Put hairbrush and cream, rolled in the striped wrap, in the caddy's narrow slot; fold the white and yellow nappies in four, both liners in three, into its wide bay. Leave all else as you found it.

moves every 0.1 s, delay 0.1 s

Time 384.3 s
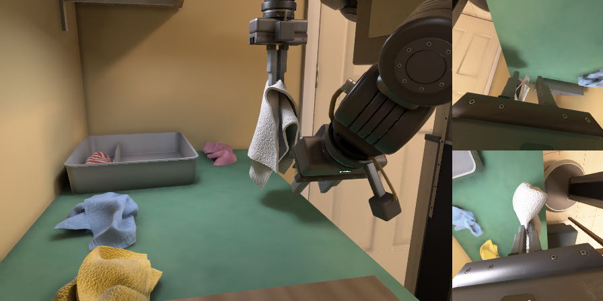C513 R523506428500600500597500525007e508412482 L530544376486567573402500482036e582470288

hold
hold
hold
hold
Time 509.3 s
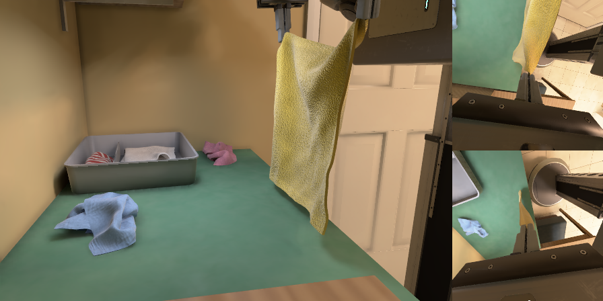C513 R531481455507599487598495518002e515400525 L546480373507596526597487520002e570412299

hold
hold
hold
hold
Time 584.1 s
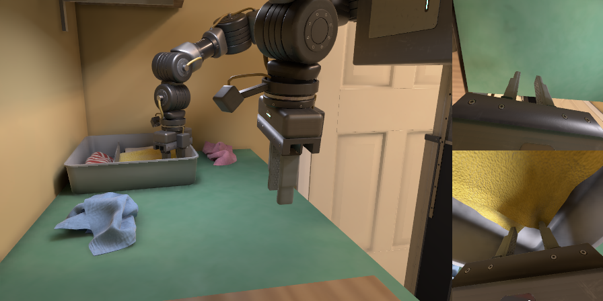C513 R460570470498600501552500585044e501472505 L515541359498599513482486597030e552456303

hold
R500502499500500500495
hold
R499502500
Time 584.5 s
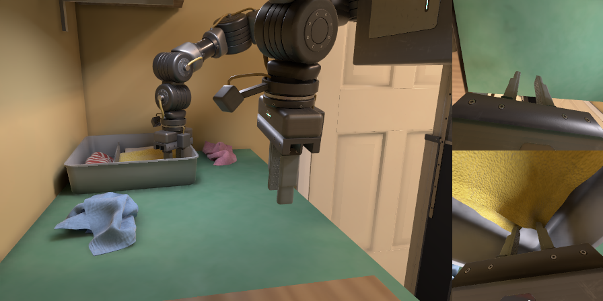C513 R460570470498600501552501585034e501472505 L515541359498599513482486597030e552456303

R499502500499500500500
hold
hold
hold
hold
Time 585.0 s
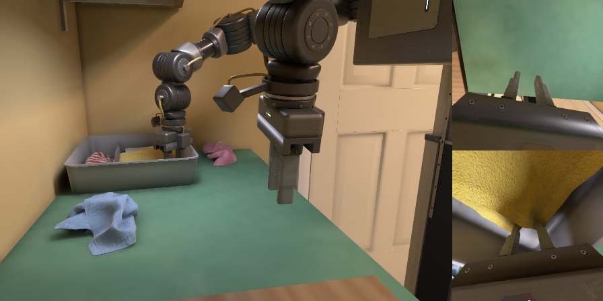C513 R460570470498600500553501585034e501472505 L515541359498599513482486597030e552456303

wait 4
R500501500
hold
R499502500
hold
hold
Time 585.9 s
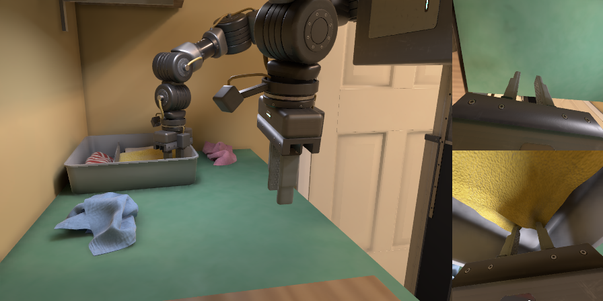C513 R460570470498600500553501585034e501472505 L515541359498599513482486597030e552456303

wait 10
R500501500
hold
R500502500
hold
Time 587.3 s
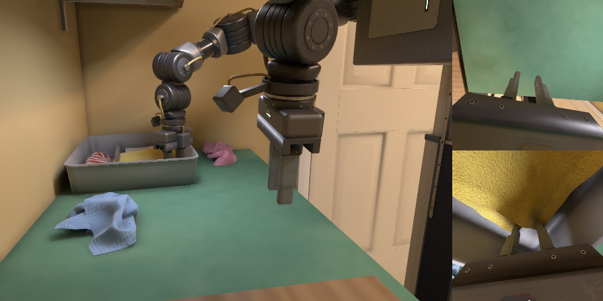C513 R460570470498600500552501585034e501472505 L515541359498599513482486597030e552456303

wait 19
R500501500499500500494
R500502500
hold
hold
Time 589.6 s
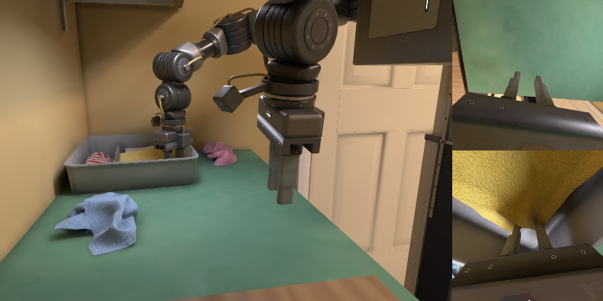C513 R460570470498600500552501585028e501472506 L515541359498599513482486597030e552456303

R500501500500500500495
hold
R499502500
hold
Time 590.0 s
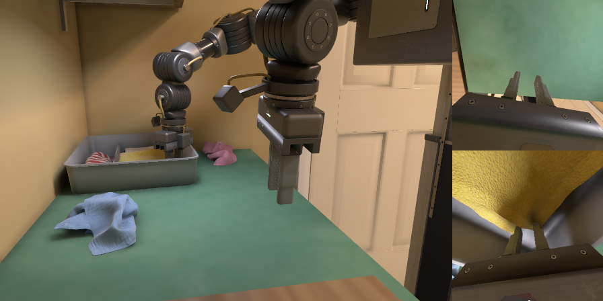C513 R460570470498600500553501585023e501472506 L515541359498599513482486597030e552456303

hold
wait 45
R500502500500500500494
hold
hold
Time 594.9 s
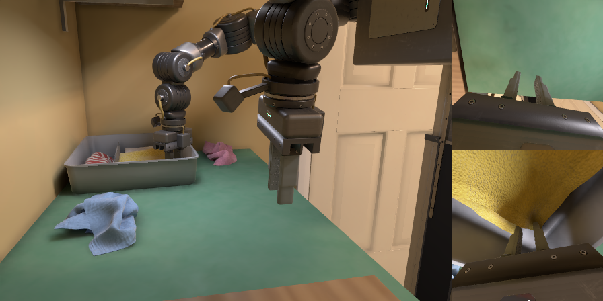C513 R460570470498600500553501585020e501472505 L515541359498599513482486597030e552456303

hold
R500502499499500500495
hold
R499502500499500500497
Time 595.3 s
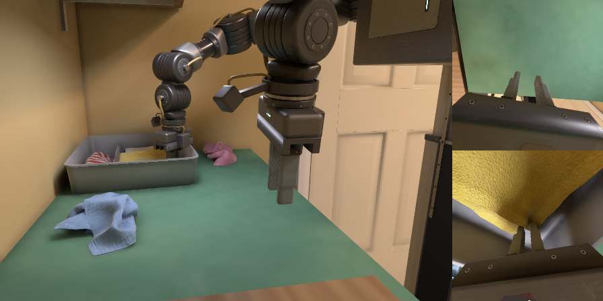C513 R460570470498600500553501585013e501472505 L515541359498599513482486597030e552456303

hold
hold
R500502500
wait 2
R499497499500500500508
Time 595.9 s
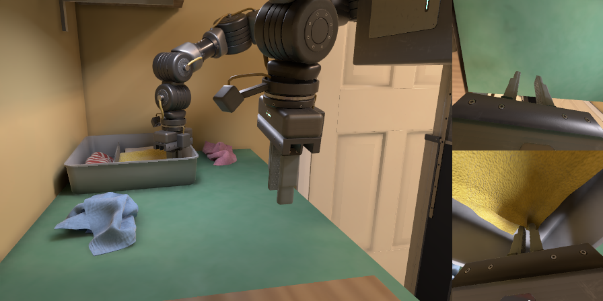C513 R460570470498600500553501585010e501472506 L515541359498599513482486597030e552456303

R499494499500500500509
R499492499
R500491500
R500486500
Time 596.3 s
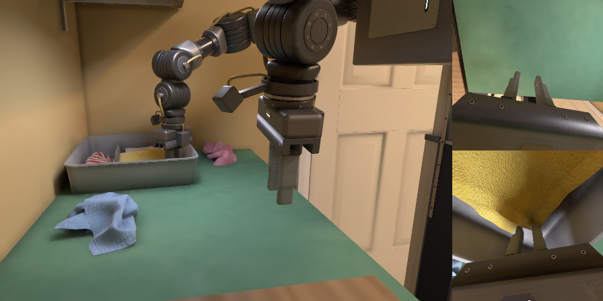C513 R460568469498600500553501585019e501471506 L515541359498599513482486597030e552456303

R500482500500500500503
R500480500
R500480500
R501479503500500501500
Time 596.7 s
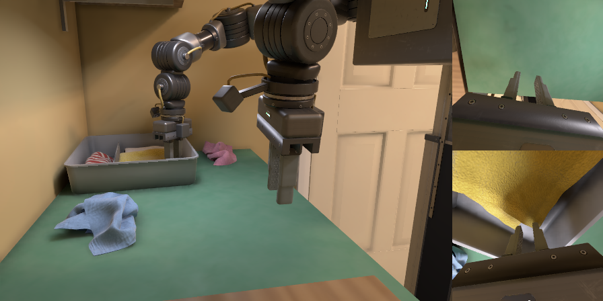C513 R460562469498600500553501585022e500467508 L515541359498599513482486597030e552456303

R502478506501500503504
R504477509502499506500
R504475511503499507503
R505475511503500508500
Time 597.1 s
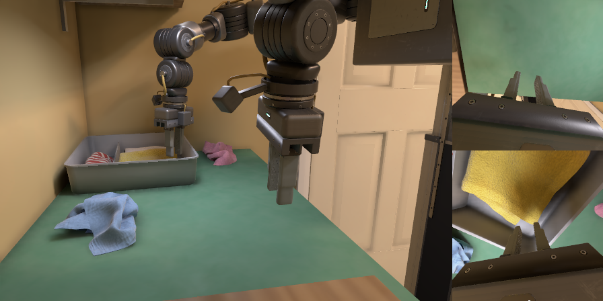C513 R460554471494600501552502585026e500461514 L515541359498599513482486597030e552456303

R505475511502500508500
R504479510502500506500e502483516
R503484508502500504500e501482509
R502492504501500502500
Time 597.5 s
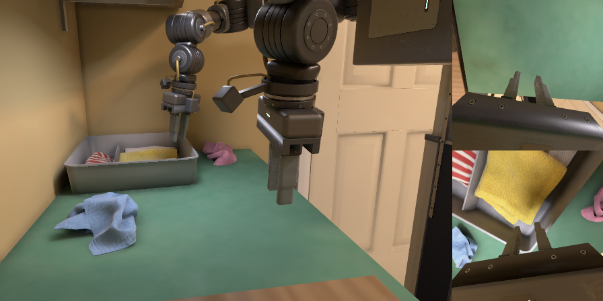C513 R462544476483598504552505586029e500453522 L515541359498599513482486597030e552456303

hold
hold
hold
hold
